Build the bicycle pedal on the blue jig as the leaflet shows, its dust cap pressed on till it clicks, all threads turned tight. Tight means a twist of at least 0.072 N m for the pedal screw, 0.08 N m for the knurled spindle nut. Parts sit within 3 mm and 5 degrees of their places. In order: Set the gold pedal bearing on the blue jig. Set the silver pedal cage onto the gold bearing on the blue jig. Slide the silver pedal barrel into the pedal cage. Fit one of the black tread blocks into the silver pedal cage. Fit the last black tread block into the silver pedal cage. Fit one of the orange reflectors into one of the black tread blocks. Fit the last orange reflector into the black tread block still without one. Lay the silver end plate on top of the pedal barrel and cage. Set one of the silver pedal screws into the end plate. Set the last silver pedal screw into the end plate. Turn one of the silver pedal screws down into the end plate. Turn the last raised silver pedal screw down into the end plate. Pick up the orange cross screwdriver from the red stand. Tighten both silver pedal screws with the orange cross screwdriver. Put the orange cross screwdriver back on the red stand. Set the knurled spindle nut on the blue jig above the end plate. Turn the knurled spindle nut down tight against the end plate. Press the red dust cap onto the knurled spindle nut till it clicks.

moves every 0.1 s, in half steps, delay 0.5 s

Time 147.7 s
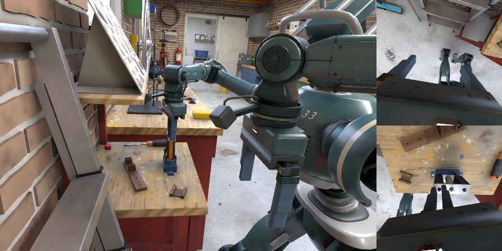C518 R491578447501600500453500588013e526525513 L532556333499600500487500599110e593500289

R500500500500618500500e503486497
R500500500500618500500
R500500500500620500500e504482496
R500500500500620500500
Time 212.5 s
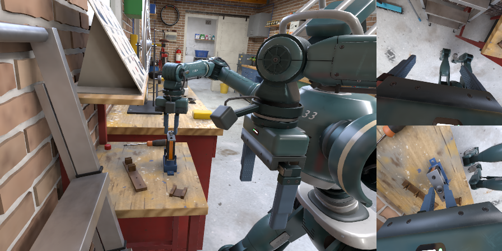C518 R490577455501600500600499503023e531521517 L532556333499600500487500599110e593500288

R500500500500380500500e497506500
R500500500500382500500
R500500500500380500500
R500502500500388500500
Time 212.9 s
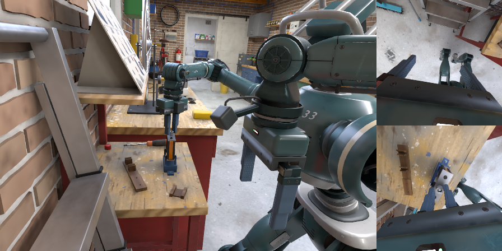C518 R490577455500600500562500579023e531523517 L532556333499600500487500599110e593500288

R500500500500430500500e499502499
hold
R500498500500496500500
hold
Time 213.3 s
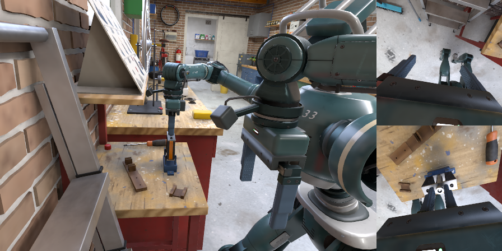C518 R490577455500600500478500598023e530526518 L532556333499600500487500599110e593500288

hold
R500502500500550500477
R500502500501600499500
R500500500501618499500e503486497
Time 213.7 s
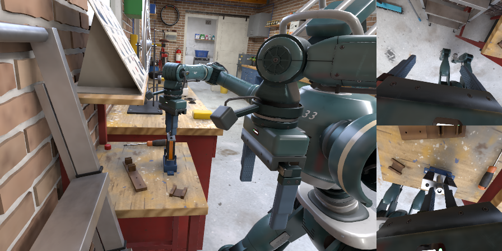C518 R490577455501600500440501580023e530527518 L532556333499600500487500599110e593500288

R500500500500618500500
R500500500500618500500
R501500499500620500500e503486497
R501500499500620500500
R501500499500618500500
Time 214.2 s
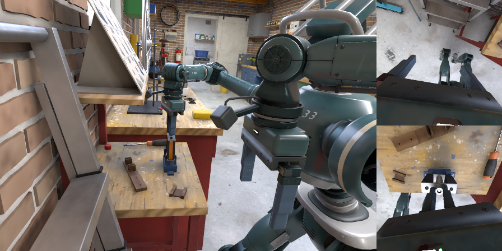C518 R490577455501600500471500596018e530527518 L532556333499600500487500599110e593500288

R500500497500620500500
R499500499500620500500e503482494
R499500499500618500500
R499500499500604500510
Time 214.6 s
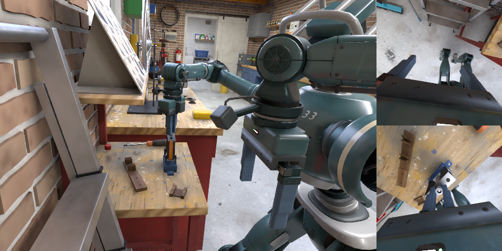C518 R490577455501600500555500583017e531524517 L532556333499600500487500599110e593500288

R499500499500520500506
R499500499500434500500
R500500500500390500500e499510504
R500500500500380500500
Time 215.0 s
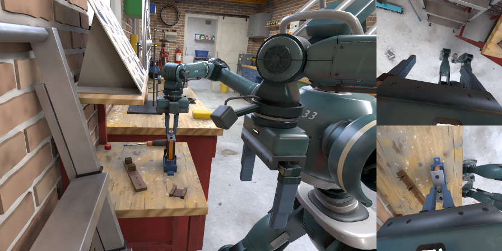C518 R490577455501600500599499510017e531522517 L532556333499600500487500599110e593500288

R500500500500380500500
R500500500500380500500e499508501
R500500500500382500500
R500500500500382500500
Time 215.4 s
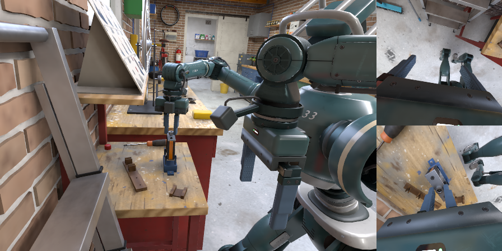C518 R490577455501600500600499491023e531521517 L532556333499600500487500599110e593500288

R500500500500380500500e499512504
R500500500500382500500
R500500500500382500500e497506500
R500500500500396500477
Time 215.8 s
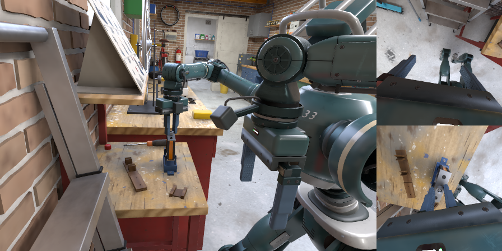C518 R490577455501600500570499572023e531524517 L532556333499600500487500599110e593500288

R500500500500478500500
R500500500500568500500
R500500500501612499500e503486497
R500500500500618500500
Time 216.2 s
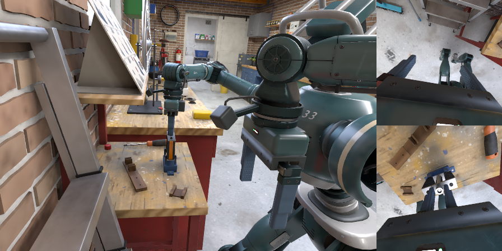C518 R490577455500600500489500599023e530526518 L532556333499600500487500599110e593500288

R500500500500618500500
R501500499500618500500e503488497
R501500499500618500500
R501500499500618500500
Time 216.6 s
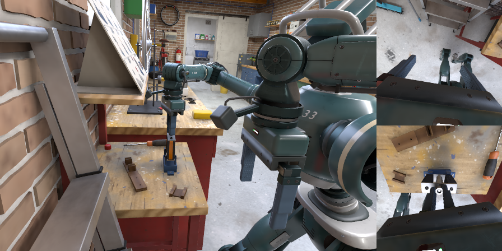C518 R490577455501600500471500596017e530527518 L532556333499600500487500599110e593500288

R499500499500620500500e501486496
R499500499500620500500
R499500499500620500500
R499500499500604500510
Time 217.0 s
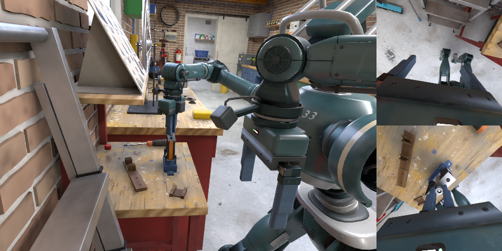C518 R490577455501600500556500583017e531524517 L532556333499600500487500599110e593500288

R499500499500522500506e501494499
R499500499500432500500
R500500500500390500500
R500502500500382500500e497510503
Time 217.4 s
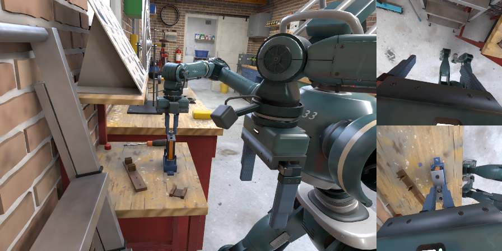C518 R490577455501600500599499511017e531522517 L532556333499600500487500599110e593500288

R500502500500382500500
R500500500500380500500
R501500501500382500500e499510501
R500500500500382500500
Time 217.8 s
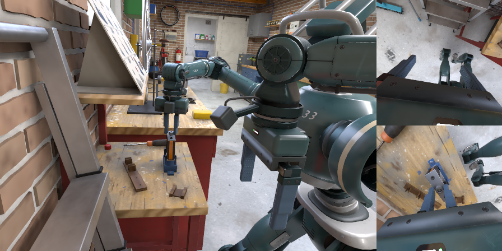C518 R490577455501600500600499492023e531521517 L532556333499600500487500599110e593500288

R500500500500380500500
R500500500500380500500e497508500
R500500500500382500500
R501500499500396500477
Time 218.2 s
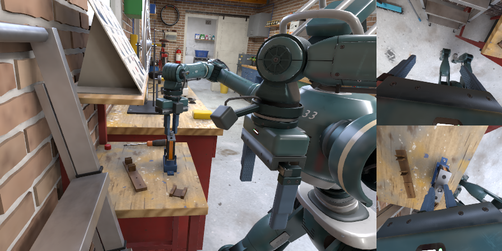C518 R490577455501600500570499572023e530524517 L532556333499600500487500599110e593500288

R500500500500478500500
R499500501500568500500e501492499
R500500500501612499500
R500500500500620500500
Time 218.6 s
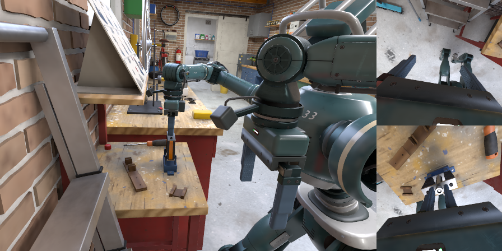C518 R490577455500600500489500599023e530526518 L532556333499600500487500599110e593500288

R500500500500620500500e503486497
R500500500500618500500
R499500499500618500500
R499500499500618500500e503488497
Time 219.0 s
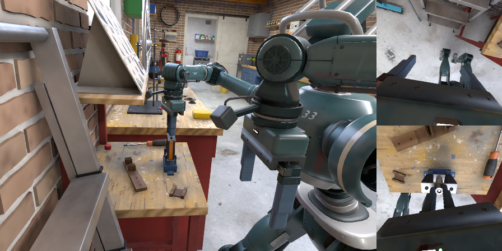C518 R490577455500600500471500596017e530527518 L532556333499600500487500599110e593500288

R499500499500618500500
R499500499500618500500
R499500499500620500500e504486499
R499500499500604500510
